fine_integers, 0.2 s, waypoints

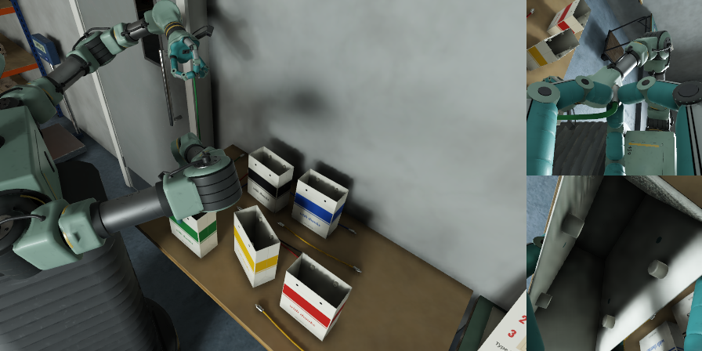R 427 -40 998, 0 0 -100, 95 32 0, 94, tips 0 -60 146, 45 27 146, -46 28 146. L 515 90 1372, -1 -94 -34, 8 -34 94, 6, tips 0 13 133, 10 -5 133, -9 -4 132. Base. Camera 227 -730 1801, 40 62 -68, 87 -49 6
42668,-4018,99805,-18285,-25507,33,9449,0,-5952,14637,4507,2691,14649,-4607,2762,14639,51457,8974,137196,19202,694,-606,636,0,1250,13255,974,-457,13258,-940,-415,13230,0,0,0

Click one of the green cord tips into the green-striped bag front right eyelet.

42683,-4009,99852,-18287,-25506,33,6644,0,-4663,14638,3255,1804,14549,-3387,1903,14536,51457,8983,137200,19198,693,-604,896,0,-466,11920,-1459,844,10939,1447,772,10995,8,-9,-2
